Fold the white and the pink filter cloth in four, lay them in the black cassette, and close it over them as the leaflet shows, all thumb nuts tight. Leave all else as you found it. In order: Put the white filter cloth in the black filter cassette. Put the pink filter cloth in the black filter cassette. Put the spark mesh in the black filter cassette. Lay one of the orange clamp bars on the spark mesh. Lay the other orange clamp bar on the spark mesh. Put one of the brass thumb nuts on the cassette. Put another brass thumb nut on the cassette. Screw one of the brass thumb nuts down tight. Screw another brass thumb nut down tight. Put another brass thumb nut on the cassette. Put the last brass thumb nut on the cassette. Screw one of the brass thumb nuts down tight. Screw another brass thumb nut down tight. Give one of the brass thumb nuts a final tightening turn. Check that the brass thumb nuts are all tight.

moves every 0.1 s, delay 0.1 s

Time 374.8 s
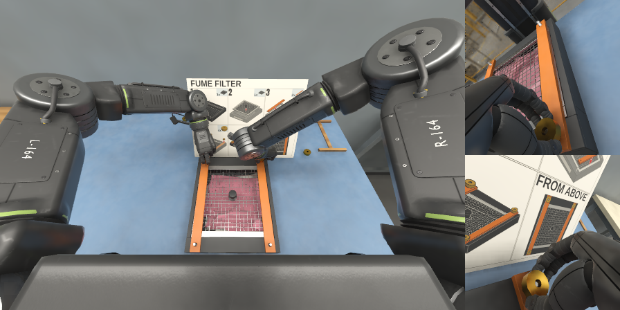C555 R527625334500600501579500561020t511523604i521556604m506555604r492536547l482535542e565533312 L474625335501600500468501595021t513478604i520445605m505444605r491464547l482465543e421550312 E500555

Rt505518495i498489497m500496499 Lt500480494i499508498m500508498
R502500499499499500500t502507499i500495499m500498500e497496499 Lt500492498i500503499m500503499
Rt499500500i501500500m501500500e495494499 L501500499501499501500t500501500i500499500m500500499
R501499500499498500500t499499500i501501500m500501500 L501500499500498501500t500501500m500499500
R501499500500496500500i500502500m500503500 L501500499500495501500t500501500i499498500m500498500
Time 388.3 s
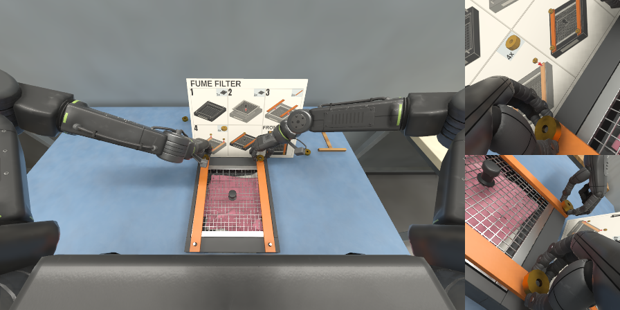C555 R527626335502600500401502510020t513524604i521558605m504555604r492533550l482533545e601545298 L473626335499600499459499409021t511477604i520443605m505444605r492467550l482467545e404539302 E500555

R500499498501531501500t502511497i498492498m501497499r500501498e477457506 L500500499500532499500t505484496i498509498m500506498r500499498l500499498e487502490
R500499497500527501500t501511497m501498499l500501499e485472503 L500500499500528499500t504486496i499509498m501505498e494498494
R499499497499523502500t501514496i499492498 L500500499500525499500t503484495i499510497m500506498l500499499e500494498
R499499497499522501500t501520493i499489497m500494498r499501500 L501500498500522499500t503480493i498513496m500508497r500499499
R499499498500522501500t503525490i499487496m500491496r499501500 L502500498500521500500t503476491i498515495m500511496
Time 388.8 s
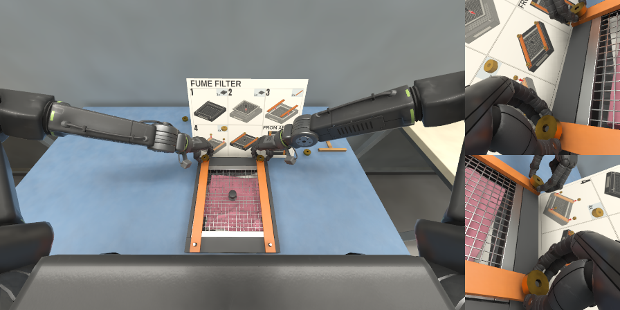C555 R527625335501600499413501549021t511523604i520557605m505556605r492534547l482535543e599535297 L473626335500600499424500435021t513477604i520442605m505444604r492466548l482465543e398539297 E500555

R499499499501522500500t506527490i498486496m500489496 L501499497500521500500t504473489i498517495m500512496e522472509
R500499500501522500500r500501499 L500499498500521500500t505470487i498517494m500513495r499499499e522476509
R500499499501522500500t508525490m499490496 L500499499500521500500t506471488i498516495e512491506
R500499499501527500500t507524491i498488496m499492497 L501500499501525500500t506472488m500512495
R499499499501533500500t506521493i499489497m500493498r500501500 L501500499501531500500t506474490i498515495m500511496r500499500
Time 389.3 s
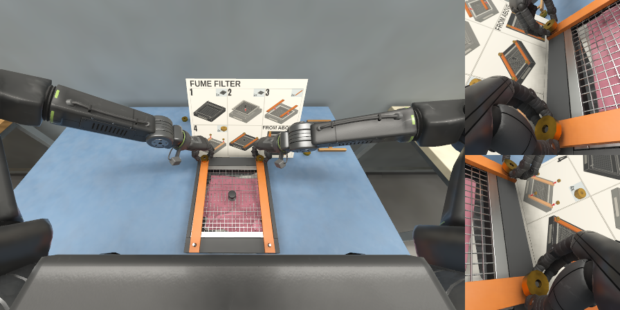C555 R526626335500600499429501570020t512523604i519557605m505555605r492536547l482535543e604544295 L473626335499600499410499457021t512477604i520443605m505444604r491464547l482465543e403532299 E500555

R499499499501537500500t505519494i499489497m500494498 L500500498500537499500t504475491i498514496m500508497
R499499500501542500500t505518494i499490497 L499499497499542499500t503477492i498512496m500506498
R499500500500552500500t505517495m500495498e477517520 L499500497499553499500t502479493i499511497m500505498e495534500
R499500500500563500500t505515495i499492497e460507531 L500500497499563499500t501481494i499510497
R497500499500571500500i499492498m500496499e436477542 L500500497498572499500t501483495i499512497
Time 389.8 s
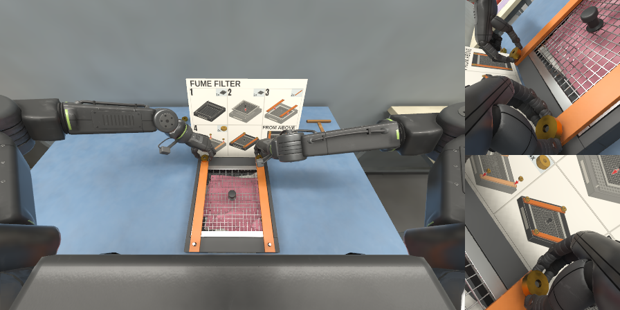C555 R526626335500600498486502599021t512522604i520557605m505555605r492536547l482535543e599554300 L473626336498600501402498518021t513477604i520442605m505444605r491464547l482465543e398551300 E500555

R498500499501575499500t505519494i499491498e411449544 L500500498498575499500t502481493i498513496m500508497
R499499500501576498500t506525491i498488497m500493497e400436536 L500500497498577499500t503478492i498514496e557504533
R500498501502572497500t508529488i498485495m500489495e406445523 L499500497498572499500t503477491m500508497e560491530
R500498501502553497500 L499499498499552500500t504473490i499515496m500509497
Rm500490496e461484505 Lt504472489i499515495m501510497
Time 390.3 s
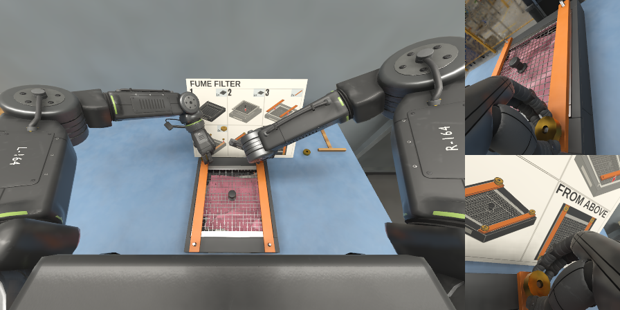C555 R526626335498600499572502570020t510523604i520556605m505555604r492536547l482535543e569535312 L474626335501600501458500591021t511478604i519444605m504445604r491464547l482465543e418552311 E500555

Rt509527489i498487496 L500499499499513501500t505472489
Lt505473490m500509497
Rt509525491i498488497m500492498 Lt505476491i497512496m500507497
Rt509523492i499489497m500493498 Lt504479493i498511497m500506498
Rt509521493i499490497m500494498 Lt504481494i498509497m500505498
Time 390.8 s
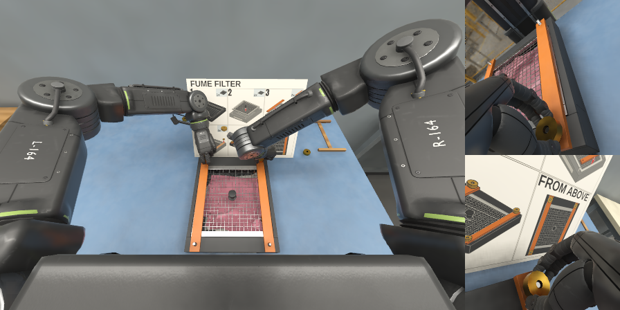C555 R526626335499600500579501561020t511523604i519556605m505555605r492536547l482535543e564534313 L474626335501600500469501595021t512478604i520444605m505445605r491464547l482465543e421552312 E500555

Rt506515496i499493498m500496498 Lt503487497i499506498m500503499
Rt501505499i499498499m500499499e496498500 L499500498500499501500t501496499i499502499m500501499
R500499501500499499500t499500500i500501500m500501500 Lt500501500i500499500m500499500
Rt500499500i500502500m500502500 L499500498500498501500t500501500i500499500
R500499500499493499500t501499499i500502500m500502500e499496499 L499499498500493501500t500501500i500498500m500498500
